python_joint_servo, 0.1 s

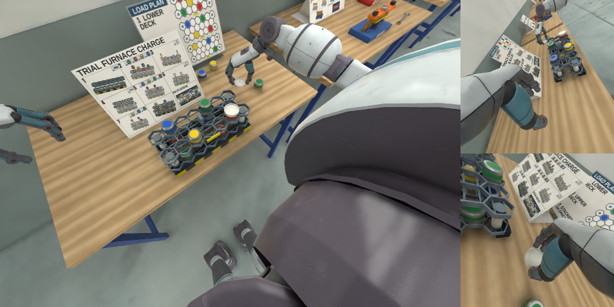R joints 24 62 -11 94 86 -64 -41, 617 -499 75, 1 0 -100, 71 71 0, 50, tips 21 20 153, 34 91 155, 9 91 154. L joints 113 67 -105 113 113 -52 -35, 590 237 266, -1 0 -100, -31 95 0, 66, tips 22 -15 153, 34 -101 155, 9 -101 155. Torso joints 544. Base. Head -38 64. Camera 109 -38 651, 34 -27 -90, -62 -79 0
right.servo_j([0.424, 1.078, -0.198, 1.637, 1.495, -1.116, -0.720])
right.gripper.move(0.050)
right.move_thumb(0.021, 0.020, 0.153)
right.move_index(0.034, 0.091, 0.155)
right.move_middle(0.009, 0.091, 0.154)
left.servo_j([1.973, 1.172, -1.835, 1.966, 1.970, -0.904, -0.617])
left.gripper.move(0.066)
left.move_thumb(0.022, -0.015, 0.153)
left.move_index(0.034, -0.101, 0.155)
left.move_middle(0.009, -0.101, 0.155)
torso.move(0.544)
base.move(0.000, 0.000, 0.000)
head.move(-0.667, 1.123)

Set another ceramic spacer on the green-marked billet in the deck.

right.servo_j([0.441, 1.118, -0.183, 1.740, 1.502, -1.155, -0.627])
right.gripper.move(0.036)
right.move_thumb(0.022, 0.041, 0.150)
right.move_index(0.033, 0.081, 0.153)
right.move_middle(0.009, 0.081, 0.152)
left.servo_j([1.972, 1.171, -1.836, 1.965, 1.970, -0.904, -0.618])
